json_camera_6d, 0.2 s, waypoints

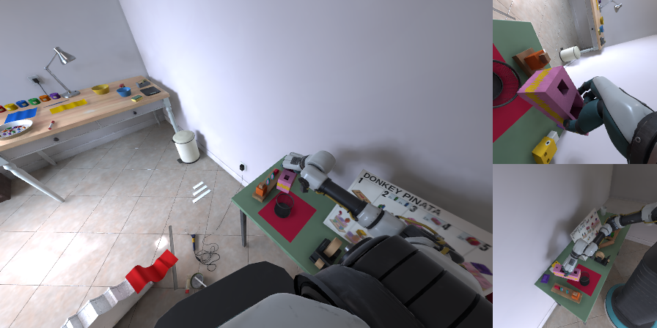R 215 28 782, 27 28 92, -86 -37 36, 35, tips 15 13 124, 15 82 126, 6 45 63, -10 42 56, -22 41 51. Base. Head -25 46. Camera 769, 0 -69 -72
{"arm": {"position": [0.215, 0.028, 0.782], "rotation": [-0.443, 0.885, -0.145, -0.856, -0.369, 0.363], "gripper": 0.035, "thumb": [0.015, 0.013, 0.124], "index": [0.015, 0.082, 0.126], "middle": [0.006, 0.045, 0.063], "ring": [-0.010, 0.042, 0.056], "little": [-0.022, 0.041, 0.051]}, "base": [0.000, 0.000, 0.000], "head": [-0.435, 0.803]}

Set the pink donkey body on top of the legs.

{"arm": {"position": [0.206, 0.031, 0.773], "rotation": [-0.318, 0.929, -0.191, -0.930, -0.265, 0.256], "gripper": 0.020, "thumb": [0.016, 0.036, 0.120], "index": [0.017, 0.058, 0.122], "middle": [0.006, 0.045, 0.063], "ring": [-0.010, 0.042, 0.056], "little": [-0.021, 0.040, 0.052]}, "base": [0.000, 0.000, 0.000], "head": [-0.434, 0.803]}
